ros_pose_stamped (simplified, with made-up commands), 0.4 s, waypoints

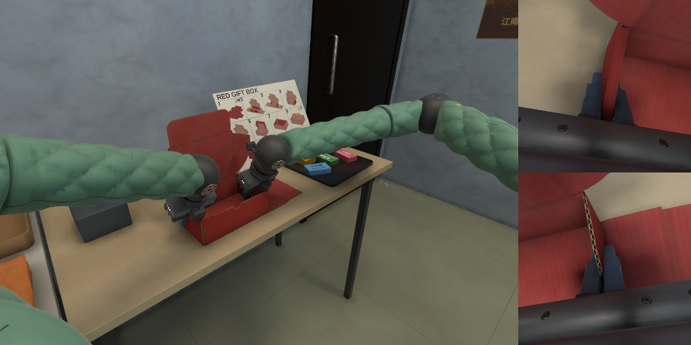R 807 -104 20, 54 1 -84, 2 -100 0, 2. L 802 106 27, 53 1 -85, 2 -100 0, 9. Base. Camera 197 340 485, 69 -56 -46, -64 -77 -2
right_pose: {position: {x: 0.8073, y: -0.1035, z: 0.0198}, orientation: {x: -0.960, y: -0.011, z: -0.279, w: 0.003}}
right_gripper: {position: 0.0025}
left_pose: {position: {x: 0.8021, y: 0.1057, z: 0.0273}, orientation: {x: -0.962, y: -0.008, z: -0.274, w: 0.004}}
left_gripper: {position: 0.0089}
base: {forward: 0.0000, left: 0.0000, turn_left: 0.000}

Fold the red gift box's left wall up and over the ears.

right_pose: {position: {x: 0.8073, y: -0.1024, z: 0.0164}, orientation: {x: -0.959, y: -0.014, z: -0.284, w: 0.006}}
right_gripper: {position: 0.0000}
left_pose: {position: {x: 0.8028, y: 0.1059, z: 0.0082}, orientation: {x: -0.962, y: -0.005, z: -0.275, w: 0.002}}
left_gripper: {position: 0.0085}
